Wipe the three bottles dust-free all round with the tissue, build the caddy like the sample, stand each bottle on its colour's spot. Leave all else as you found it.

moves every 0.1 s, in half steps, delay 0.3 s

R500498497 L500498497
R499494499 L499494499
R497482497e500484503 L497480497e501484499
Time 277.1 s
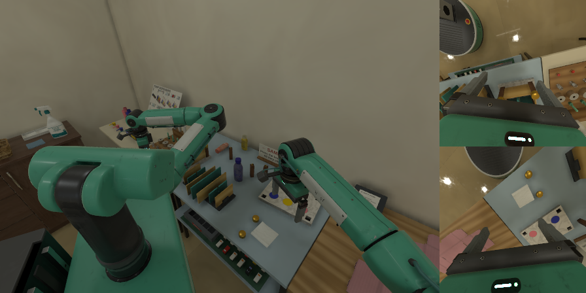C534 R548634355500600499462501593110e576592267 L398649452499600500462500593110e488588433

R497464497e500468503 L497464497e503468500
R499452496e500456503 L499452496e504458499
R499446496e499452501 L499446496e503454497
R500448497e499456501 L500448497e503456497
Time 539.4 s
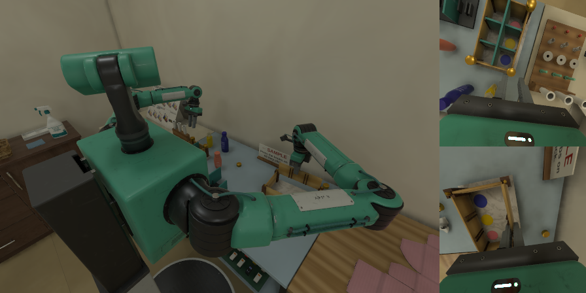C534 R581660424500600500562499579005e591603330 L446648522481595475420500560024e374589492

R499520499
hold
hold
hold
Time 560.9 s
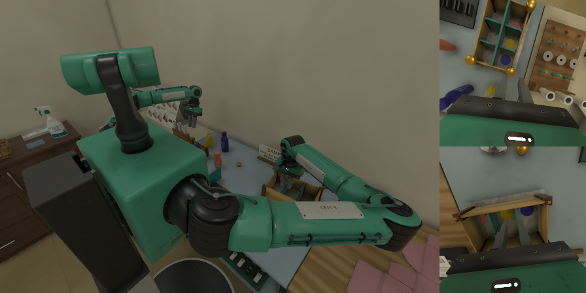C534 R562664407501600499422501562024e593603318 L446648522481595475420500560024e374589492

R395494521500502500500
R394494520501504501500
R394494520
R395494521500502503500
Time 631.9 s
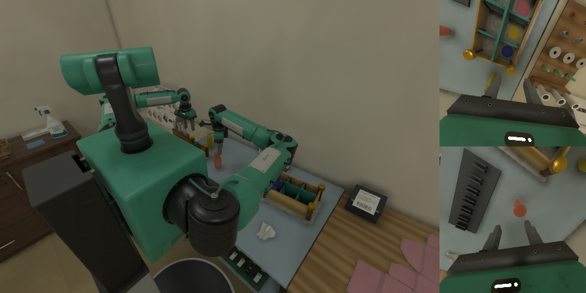C534 R489654467500600499506501600052e550603392 L443649518501600501416500554050e355589484

R500506497
hold
hold
hold
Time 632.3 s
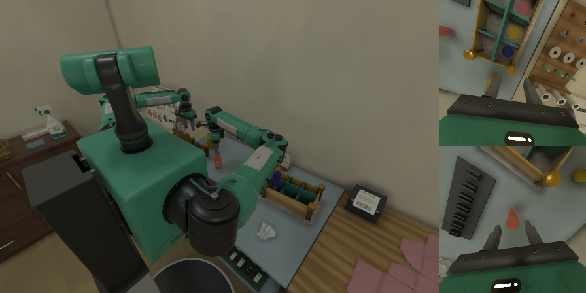C534 R486658471500600500505500600052e543604396 L443649518501600501416500554050e355589484

hold
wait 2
R503498494 L503496494
R504498493
L503496494
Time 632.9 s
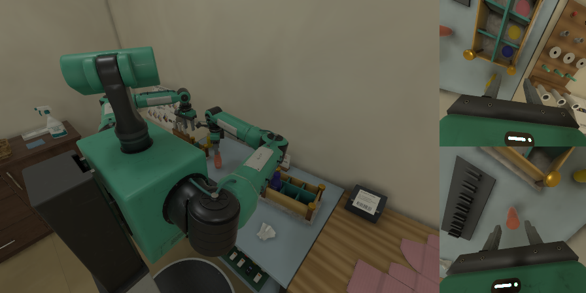C534 R486658471500600500505500600052e543605396 L443649518501600501416500554050e355589484

Le508492503
hold
hold
R499512499
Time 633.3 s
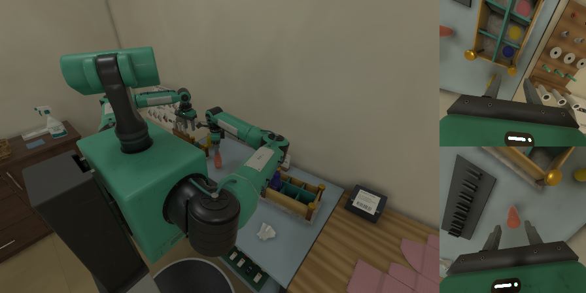C534 R486658470500600500505500600052e544605396 L444649518501600501416500554050e356589484

R499532499
R499536499
R499526499
R499514499
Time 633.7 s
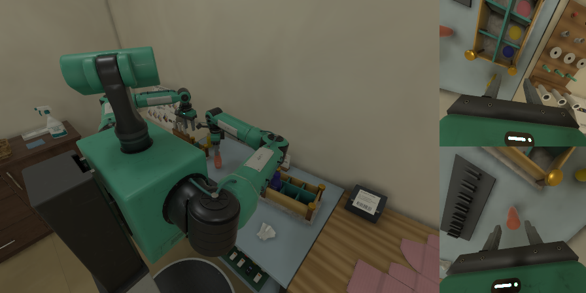C534 R486660471500600500505500600052e544605396 L443649518501600501416500554050e356588484

R500506497
hold
hold
R500498497500500500460
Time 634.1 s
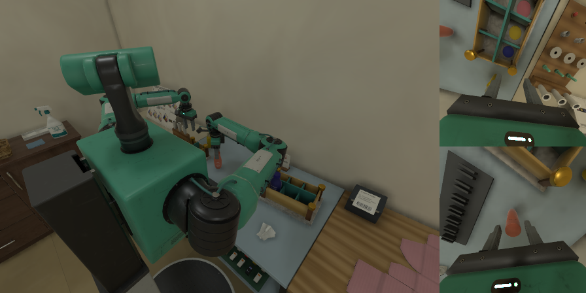C534 R486666471500600500505500600052e543608396 L443649518501600501416500554050e356588484

R500498497500500500460
R500498497500500500460
R500498497500500500468
hold
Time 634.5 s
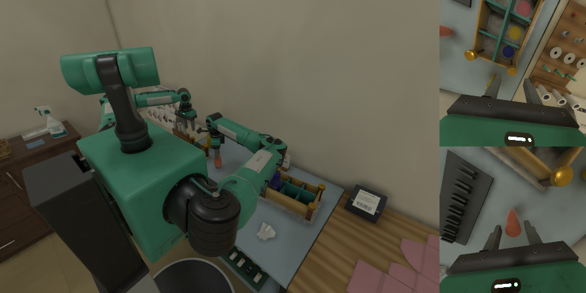C534 R486666471500600500505500600040e543609396 L443649518501600501416500554050e356588484

hold
R500456497
R500416497
R500400497 L500496497
R499402496
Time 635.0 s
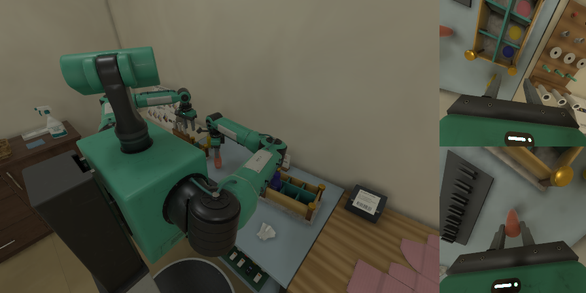C534 R486665471500600499505501600032e543609396 L443649518501600501416500554050e356588484

R499402496
R500404497
R507412493
R514422483e513442490
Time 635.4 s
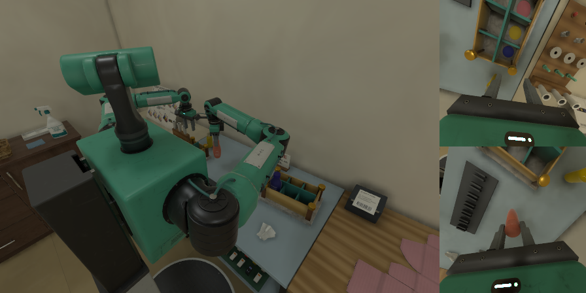C534 R486644471500600500505500600032e544598397 L444649518501600501416500554050e356588484

R532442469500502500500e531452478 Le504498504
R550458457500504500500
R565478443500504500500
R575494433500506500500
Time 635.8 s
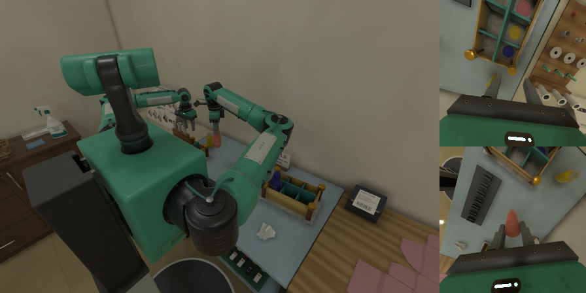C534 R488626469500600500505500600032e545586396 L443649518501600501416501554050e356589484

R580498431500506500500
R580498431500506500500e570482429
R580498428497506500500e566476425
R579498429499506501500e561494425
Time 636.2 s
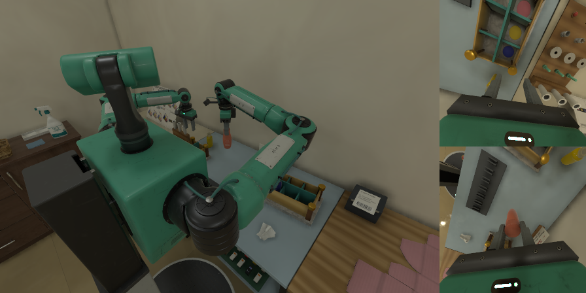C534 R503622457500600501509499600032e559583386 L444649518501600501416500554050e356588484

R580498431500504500500e558504419
R582498429500504500500
R580498431499506499500
R580498431499506499500
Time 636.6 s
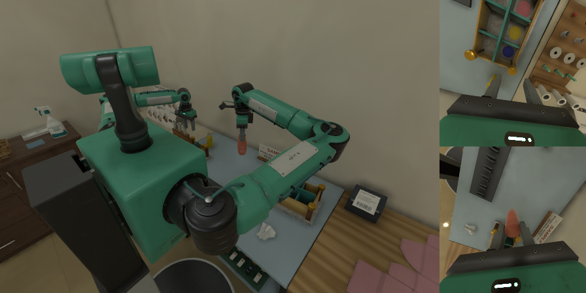C534 R521622442500600500513500599032e575581369 L443649518501600501416501554050e356588484

R580498431500506500500
R580498431500506500500
R580498431500506500500
R580498431500506500500
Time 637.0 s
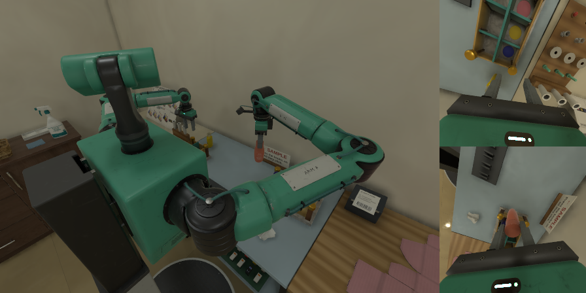C534 R539622427500600500517500599032e586582350 L444649518501600501416501554050e356588484

R580498431499506499500
R579498429499506499500
R579498429e507500415
R580500431500504500500
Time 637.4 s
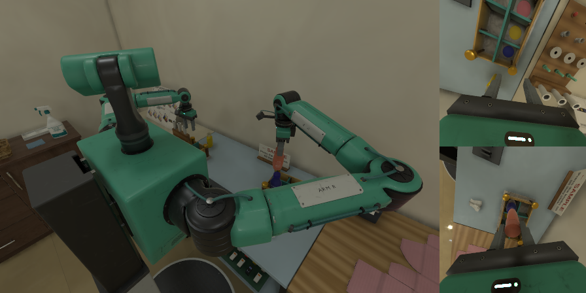C534 R558622412500600501521500598032e592584329 L444649518501600501416500554050e356588484

R570510440500506500500
R557524450
R534538469500502500500
R516550485
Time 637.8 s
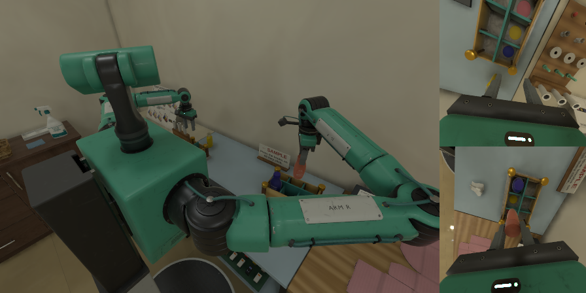C534 R575622398500600500525500597032e594585309 L444649518501600501416500554050e356588484

R503546494
R500536497
R499524499
R499514499
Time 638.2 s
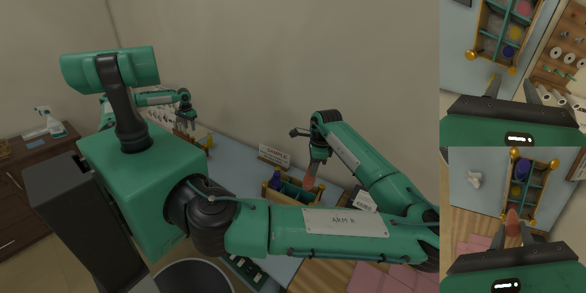C534 R582632392500600500527500596032e593589300 L444649518501600501416500554050e356588484

R499506499
hold
hold
hold
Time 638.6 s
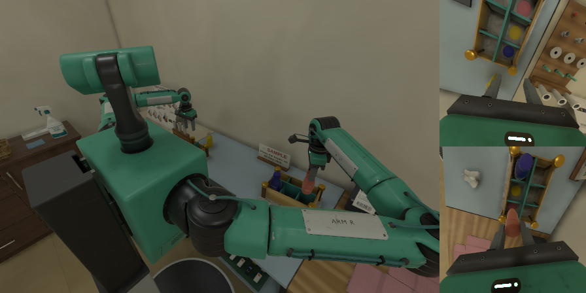C534 R582637392500600500526500596032e593591299 L444649518501600501416500554050e356588484

hold
hold
R499498499
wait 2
R501520496499496499500
R503542494497492500500
R503558494
R501568496e499522499
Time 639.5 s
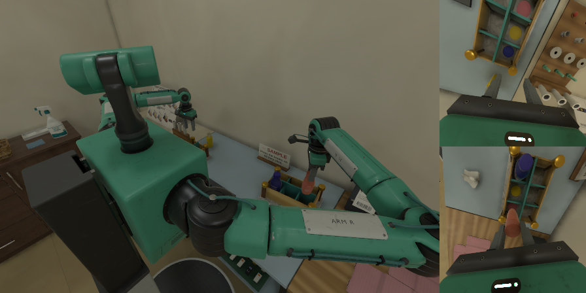C534 R582637392500600500526500597032e593592299 L444649518501600501416500554050e356588484

R500574497e499522501
R500570497e499524504
R499550499
R499528499
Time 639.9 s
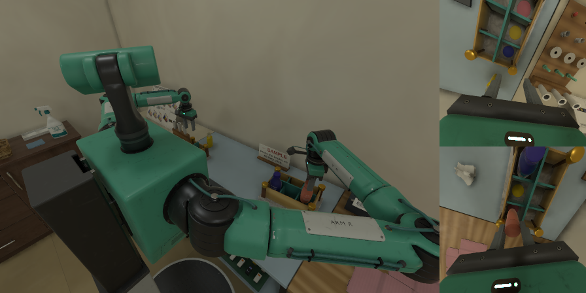C534 R582652392500600499523501597032e593596299 L444649518501600501416500554050e356588484

R500512497
hold
hold
hold
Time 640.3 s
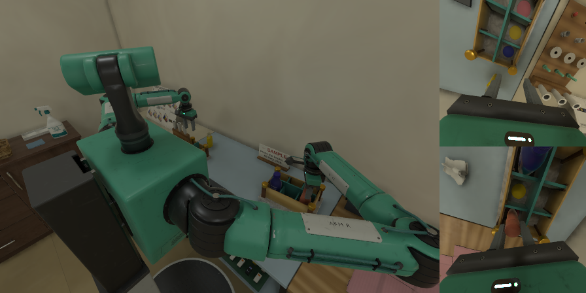C534 R582662392500600499523501597032e593600299 L444649518501600501416500554050e356588484

R499504499
R499506499
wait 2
R500504497
R500502497
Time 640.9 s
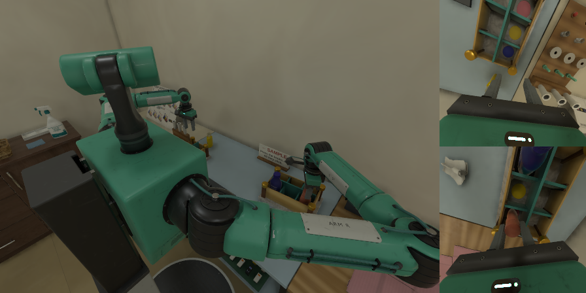C534 R582662392500600499523501597032e593600299 L443649518501600501416500554050e356588484

hold
R497502497501500499520
hold
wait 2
R500490497 L506500500
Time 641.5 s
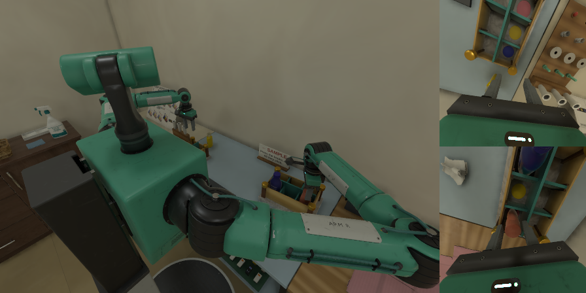C534 R582662392500600499523501597051e593600299 L444649518501600501416500554050e356588484

R501458496 L535508513
R509426489 L567518527
R533430468 L582522532499500501500
R556448446 L583522531
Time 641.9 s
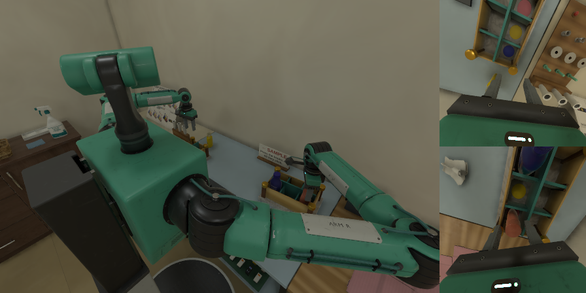C534 R582660391500600499523501597052e593600299 L445649519501600501416500554050e356588485

R568456432 L583520528
R570462426 L575520525e585504521
R572464428 L548524518
R572462428 L520524509
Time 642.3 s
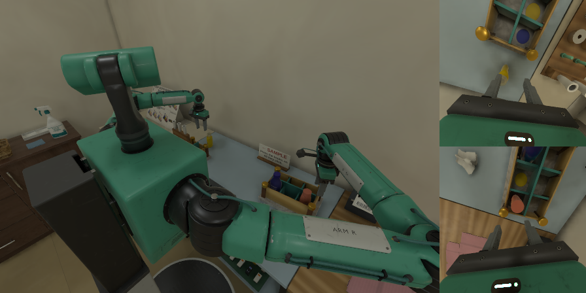C534 R591647384500600499523501597052e592595291 L463654526500600500416500554050e373590492

R569462428 L503518503
R572462428 L497508500
R573464429e489486469 L499502499
R570468432e491488473
